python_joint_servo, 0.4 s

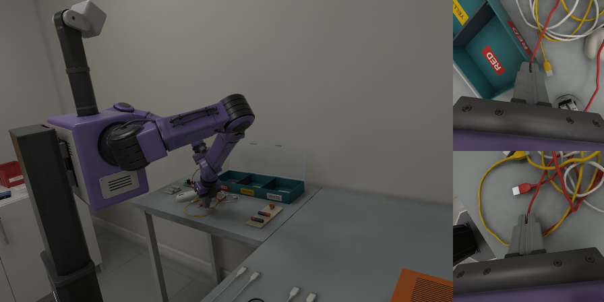R joints 103 25 46 111 79 26 -3, 421 -8 35, 8 44 -89, 99 -17 0, 2. L joints 97 39 61 87 91 54 -99, 585 153 81, 17 -30 -94, -79 53 -31, 2. Torso joints 762. Base. Camera -226 -1012 573, 59 76 -26, 76 -64 -12
right.servo_j([1.798, 0.432, 0.795, 1.931, 1.387, 0.462, -0.060])
right.gripper.move(0.002)
left.servo_j([1.692, 0.682, 1.059, 1.510, 1.584, 0.950, -1.736])
left.gripper.move(0.002)
torso.move(0.762)
base.move(0.000, 0.000, 0.000)

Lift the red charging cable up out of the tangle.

right.servo_j([1.807, 0.436, 0.797, 1.941, 1.389, 0.467, -0.060])
right.gripper.move(0.000)
left.servo_j([1.695, 0.694, 1.061, 1.493, 1.590, 0.955, -1.760])
left.gripper.move(0.000)
